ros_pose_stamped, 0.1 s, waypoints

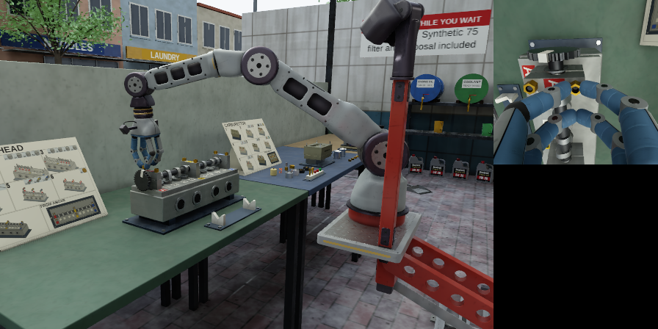R 955 273 201, -1 -7 -100, 100 0 -1, 7, tips 18 -11 146, 18 12 146, -18 6 144, -18 -5 144. Base. Camera 56 1088 441, 53 -83 -20, -84 -54 2
pose: {position: {x: 0.9553, y: 0.2730, z: 0.2005}, orientation: {x: 0.706, y: 0.708, z: -0.028, w: 0.020}}
gripper: {position: 0.0074}
thumb: {thumb_x: 0.0182, thumb_y: -0.0115, thumb_z: 0.1463}
index: {index_x: 0.0184, index_y: 0.0119, index_z: 0.1457}
middle: {middle_x: -0.0184, middle_y: 0.0058, middle_z: 0.1437}
ring: {ring_x: -0.0184, ring_y: -0.0052, ring_z: 0.1439}
base: {forward: 0.0000, left: 0.0000, turn_left: 0.000}

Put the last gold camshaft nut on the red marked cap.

pose: {position: {x: 0.9450, y: 0.2777, z: 0.1994}, orientation: {x: 0.907, y: 0.420, z: -0.033, w: 0.009}}
gripper: {position: 0.0000}
thumb: {thumb_x: 0.0183, thumb_y: 0.0017, thumb_z: 0.1404}
index: {index_x: 0.0184, index_y: -0.0076, index_z: 0.1371}
middle: {middle_x: -0.0184, middle_y: -0.0071, middle_z: 0.1375}
ring: {ring_x: -0.0184, ring_y: 0.0067, ring_z: 0.1377}
base: {forward: 0.0000, left: 0.0003, turn_left: 0.001}
